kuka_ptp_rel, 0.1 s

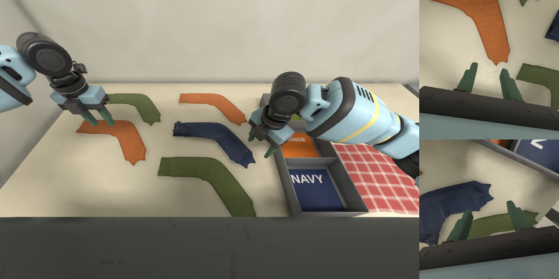R joints 91 40 -72 114 76 -99 126, 444 -163 929, 2 2 -100, -83 -56 -3, 65. L joints 112 59 -87 101 90 -92 42, 500 343 985, 1 0 -100, 1 -100 0, 43. Torso joints 444. Base. Head 0 54. Camera 166 0 1347, 59 0 -81, 0 -100 0

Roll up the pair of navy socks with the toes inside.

R: PTP_REL {A1 -0.84, A2 -0.31, A3 -0.55, A4 -0.38, A5 -1.33, A6 0.83, A7 -0.37}
R: GRIP(62.2)
